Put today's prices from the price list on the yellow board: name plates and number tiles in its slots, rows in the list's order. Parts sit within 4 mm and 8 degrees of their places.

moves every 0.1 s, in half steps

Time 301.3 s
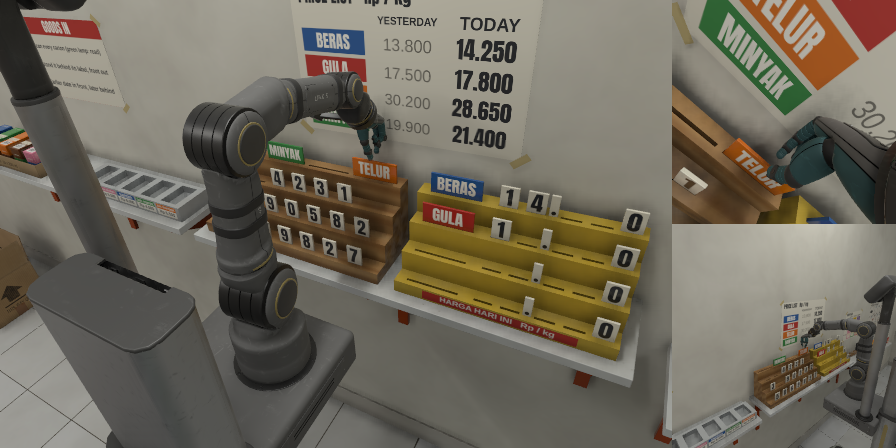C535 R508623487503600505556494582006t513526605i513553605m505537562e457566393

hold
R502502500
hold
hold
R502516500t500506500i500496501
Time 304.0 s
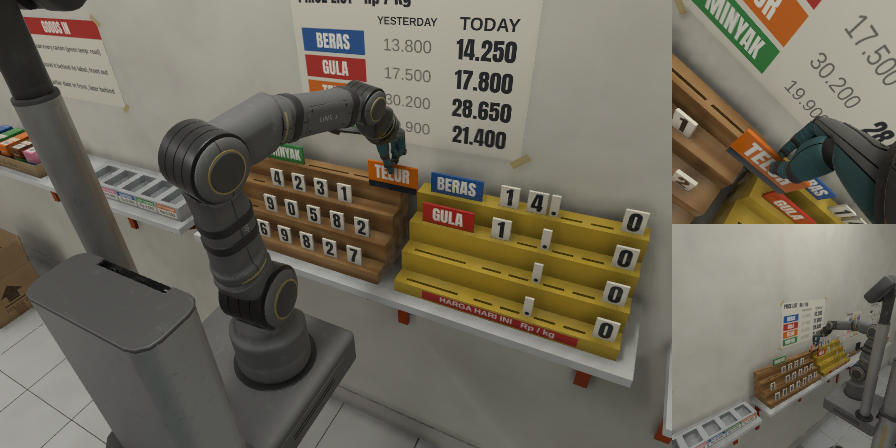C535 R517623464503600506557493582000t512532604i513547606m505536560e452567381

R539564398
R545564401
R552560407
R565548428
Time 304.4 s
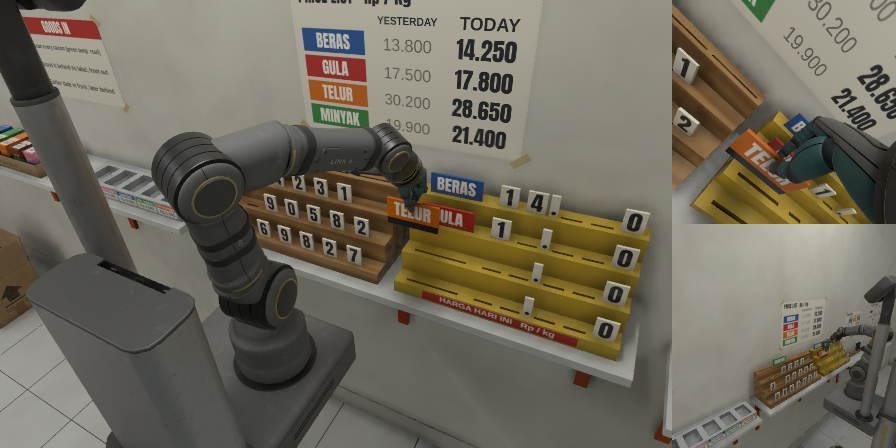C535 R526635446503600507557493582000t512532604i513547606m505536560e452569374

R575538457
R569536491
R553540516
R531538520500502498500
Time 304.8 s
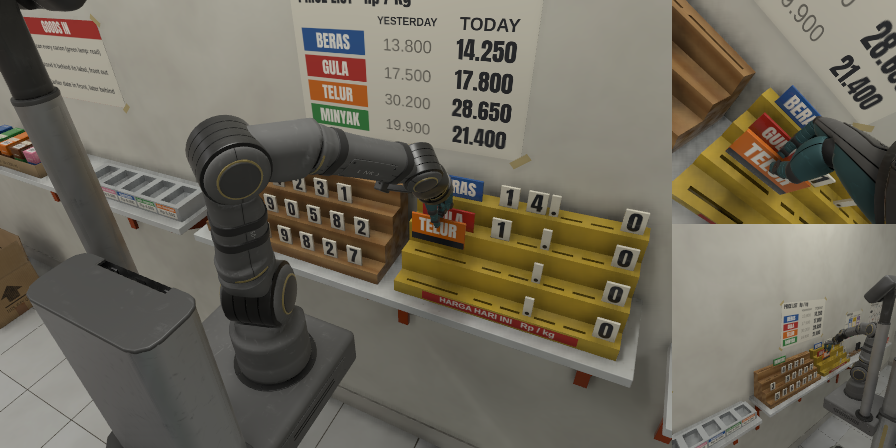C535 R537642444503600506557493582000t512532604i513547606m505536560e460567381

R513532513
R504524504
R500516502e508500501
R502508502
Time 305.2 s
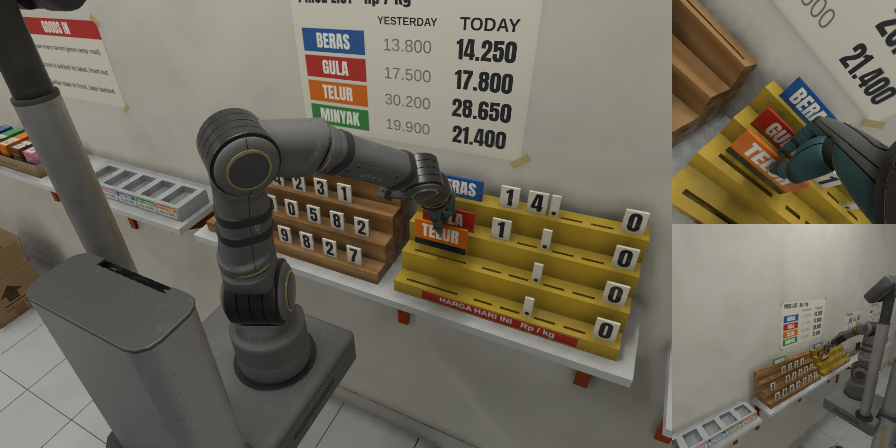C535 R538646445504600506557493582000t512532604i513547606m505536560e462567385

hold
hold
hold
R502512500498500500500
